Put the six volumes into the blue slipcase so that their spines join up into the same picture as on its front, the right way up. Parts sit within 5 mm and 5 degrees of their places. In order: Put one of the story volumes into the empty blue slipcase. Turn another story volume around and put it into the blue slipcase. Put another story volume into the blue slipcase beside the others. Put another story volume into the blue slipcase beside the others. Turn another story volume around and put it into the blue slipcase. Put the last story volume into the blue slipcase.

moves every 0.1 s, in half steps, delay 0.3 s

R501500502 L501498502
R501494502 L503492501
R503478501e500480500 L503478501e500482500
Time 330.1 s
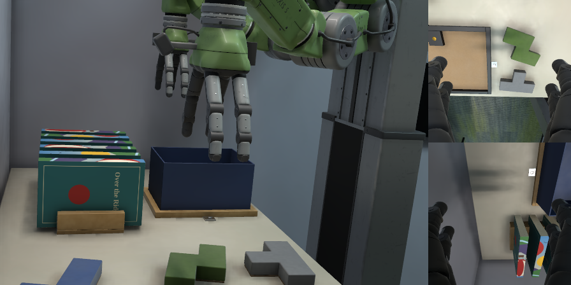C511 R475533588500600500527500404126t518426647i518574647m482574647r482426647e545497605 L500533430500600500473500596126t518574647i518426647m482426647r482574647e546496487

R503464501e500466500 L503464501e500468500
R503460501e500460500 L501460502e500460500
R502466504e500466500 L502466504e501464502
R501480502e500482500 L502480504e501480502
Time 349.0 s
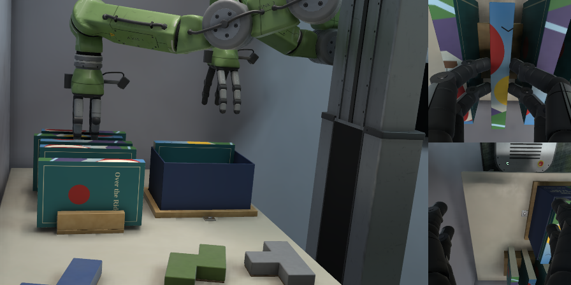C511 R507540593500600500531500405126t518426647i518574647m482574647r482426647e577498618 L432558544500600500527500404018t518517645i518483646m482483646r482517646e507492523

hold
L502482499
L502464499
L502438499
L504414498
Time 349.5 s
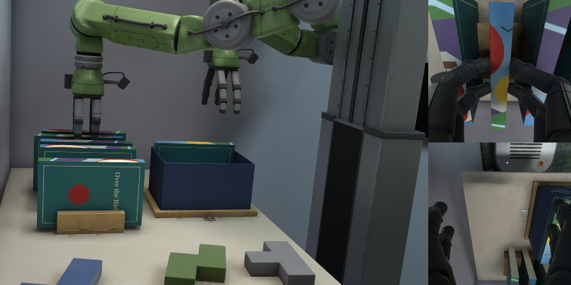C511 R507540593500600500531500405126t518426647i518574647m482574647r482426647e577498618 L432558544500600500527500404017t518517645i518483646m482483645r482517645e507492523

L504396500
L506390499
L514400502500508500500
Re500502500 L528422502499518498500e513460500
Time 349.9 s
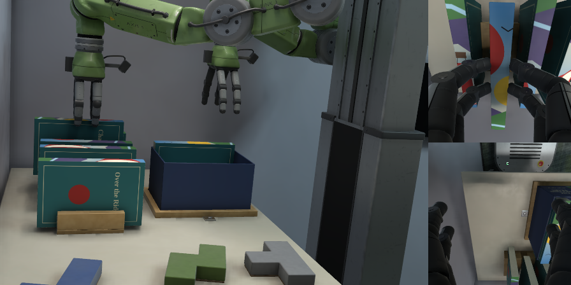C511 R507540593500600500531500405126t518426647i518574647m482574647r482426647e577498618 L433547544500600500527500404017t519517645i518483646m482483645r482517645e507489523

L546454501499542498500
L560478503500566500500
L572494504499586498500
L576494504497598499500
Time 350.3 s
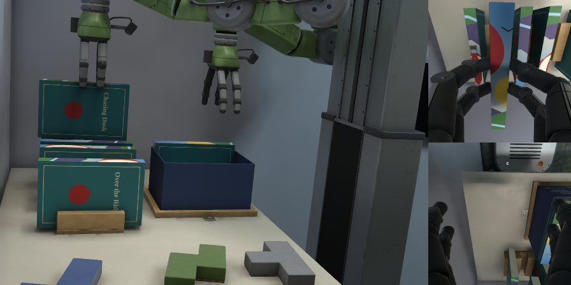C511 R507540593500600500531500405126t518426647i518574647m482574647r482426647e577498618 L435527544500600500521500402017t519517645i518483646m482483645r482517645e508481523

L576498504500604500500
L576498504500606500500
L576498504499606498500e562510489
L576498504497606499500e557522489
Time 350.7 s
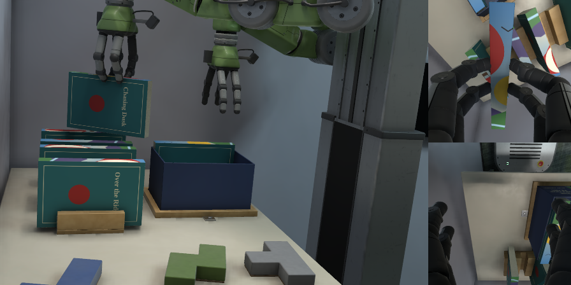C511 R507540593500600500531500405126t518426647i518574647m482574647r482426647e577498618 L449524545500600500462500407017t519517645i518483646m482483645r482517645e521481522

L574498505498606501500e559524488
L575498507498606501500e558524486
Re501492502 L577498506498606501500e559520483
L576498504496606502500e560516481
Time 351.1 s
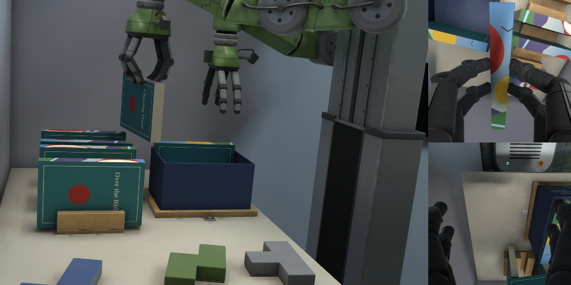C511 R507540593500600500531500405126t518426647i518574647m482574647r482426647e577499618 L465524546499600500408499461017t519517645i518483646m482483645r482517645e535484519

Re501496502 L574498505496606502500e559514479
Re500498500 L570502505496604502500e554512479
L560502503496598500500e547504478
Re500496500 L548504502496586500500e537504481
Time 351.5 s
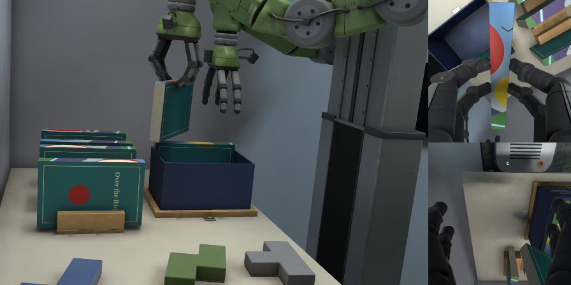C511 R507540593500600500531500405126t518426647i518574647m482574647r482426647e577498618 L481524547497600500408497538017t519517645i518483646m482483645r482517645e548488515

L532502502496562500500
L521502501497538499500
L509500500499518498500
hold
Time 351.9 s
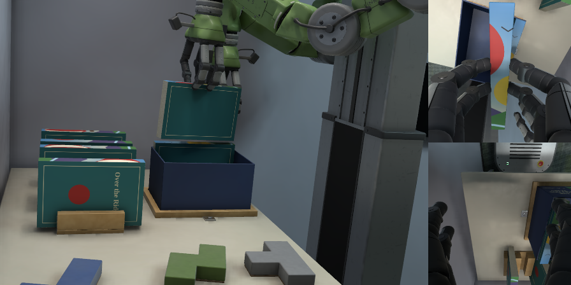C511 R507540593500600500531500405126t518426647i518574647m482574647r482426647e577498618 L494525548494600500456498590017t519517645i518483646m482483645r482517645e558491511

hold
hold
L502498499500500500500
L502500499
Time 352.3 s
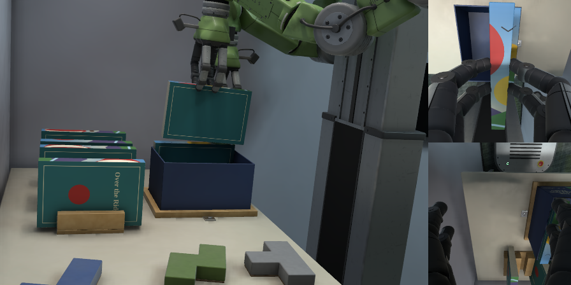C511 R507540593500600500531500405126t518426647i518574647m482574647r482426647e577497618 L496525548495600499473499596017t519517645i518483646m482483645r482517645e560490510

L503514501
L503526501
L505532502
L508534503
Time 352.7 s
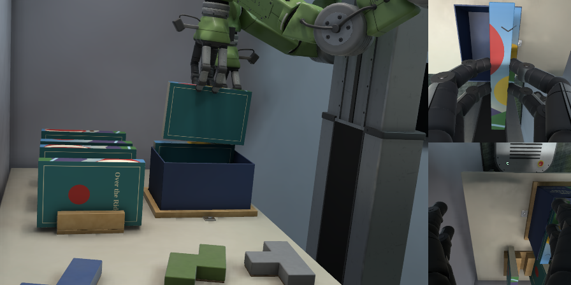C511 R507540593500600500531500405126t518426647i518574647m482574647r482426647e577497618 L497527548495600499472499596017t519517645i518483646m482483645r482517645e560491509

L504540498504500498500
L497550495504500495500i500537478m500535480r500464480
L493570495504500495500
L495586496507500496500m500533483r500464482
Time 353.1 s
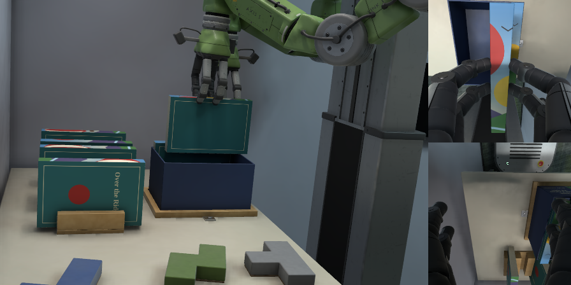C511 R507540593500600500531500405126t518426647i518574647m482574647r482426647e577497618 L497533549495600500472499596017t519517646i518484646m482484645r482517645e561495509

L499582498
L504566503i500532481m500533483r500463480e514524493
L510554506
L515544508500502500500t500493496i500528482m500530485r500460479
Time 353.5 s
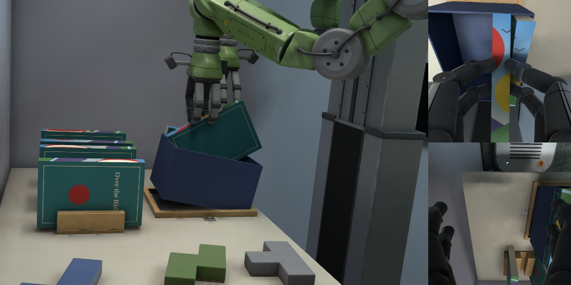C511 R507540593500600500531500405126t518426647i518574647m482574647r482426647e577498618 L494546548499600505472495596009t519512644i518487645m482485643r482518645e560502509

L520538508
L523534511
hold
hold
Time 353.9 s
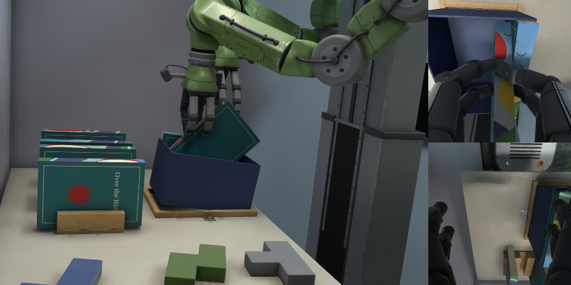C511 R507540592500600500531500405126t518426647i518574647m482574647r482426647e577497618 L492552548497600506472494596000t519501639i518490643m482488642r482520645e561504509

L503498505500500500500
hold
hold
R501500502 Li500528483
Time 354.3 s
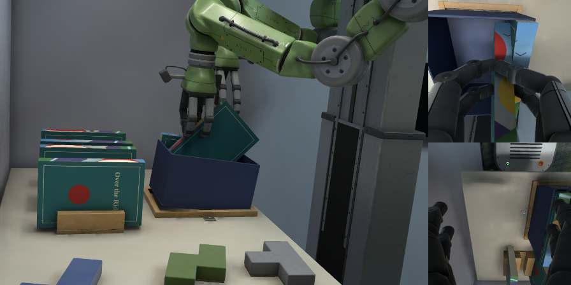C511 R507540592500600500531500405126t518426647i518574647m482574647r482426647e577497618 L492552548497600505472494596000t519501639i518490643m482488642r482521645e561505509

hold
hold
Lt500496498i500523487m500525488r500464482
Lt500503501i500514493m500517494r500472489
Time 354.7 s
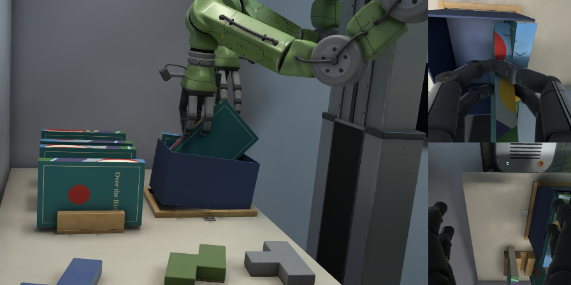C511 R507540593500600500531500405126t518426647i518574647m482574647r482426647e577497618 L492551548497600505471494596000t519501639i518491643m482488643r482521646e560505509

Lt500509504i500504498m500508499r500482494
Lt500515505i500494501m500498502r500492498
Lt500512505i500494502m500498502r500493499
Lt500497499i500509496m500514495r500480493
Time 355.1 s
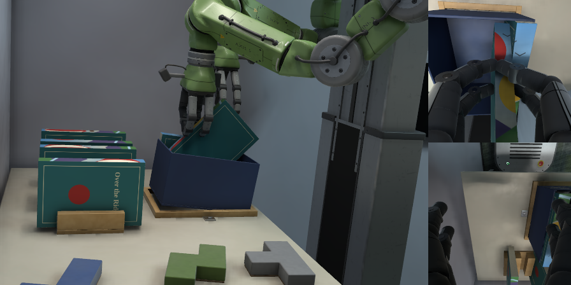C511 R507540593500600500531500405126t518426647i518574647m482574647r482426647e577497618 L492551548497600505471494596000t519503640i518491644m482487643r482521647e560504509

Lt499484493i500525487m500529485r500467484
Lt500478488i500533480m500536479r500461477
Li500531482r500462478
L504502498500500496500
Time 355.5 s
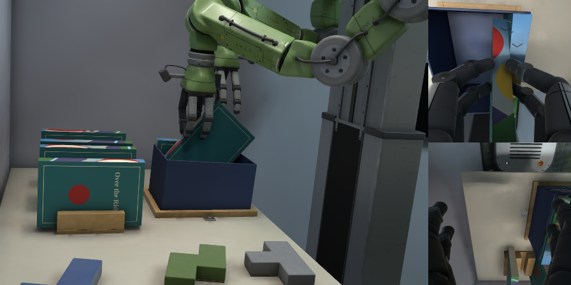C511 R507540593500600500531500405126t518426647i518574647m482574647r482426647e577497618 L492552548496600505472494596010t519513644i518487645m482484646r482518646e560505509

L497506495498502492500
L492510493495502487500m500534480
L489510492496502484500i500531481
L489508492497502486500
L494508492497502490500
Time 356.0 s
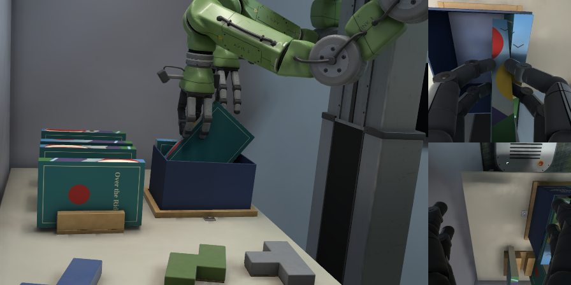C511 R507540593500600500531500405126t518426647i518574647m482574647r482426647e577497618 L491552548499600505472495596009t519513644i518488644m482485645r482518646e559504510

hold
L503506496
L504506498499500498500
hold
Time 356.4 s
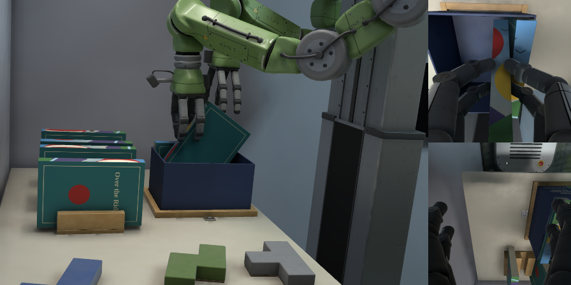C511 R507540593500600500531500405126t518426647i518574647m482574647r482426647e577497618 L489554547508600503473499596009t519512644i518487645m482484646r482517646e553503513

hold
L506502499497500504500
L512496501495500512500
L512494501494502514500
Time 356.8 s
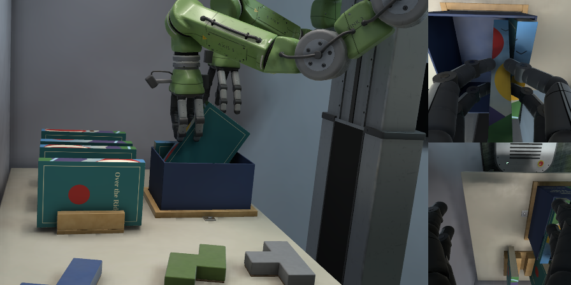C511 R507540593500600500531500405126t518426647i518574647m482574647r482426647e577497618 L488554546508600503473499596009t519512643i518487645m482484646r482517646e552503513

L509494500496502513500
L504496500497500508500
hold
L500500500
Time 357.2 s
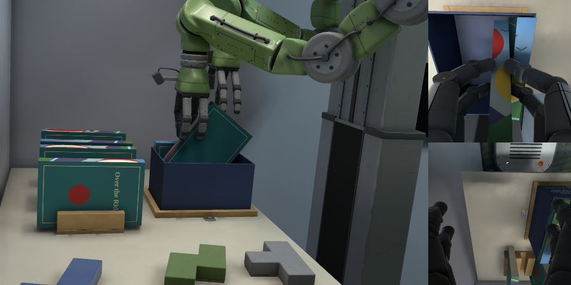C511 R507540593500600500531500405126t518426647i518574647m482574647r482426647e577497618 L490553547500600500474500596009t519512644i518487645m482484646r482517646e556503511

hold
hold
hold
L502502499
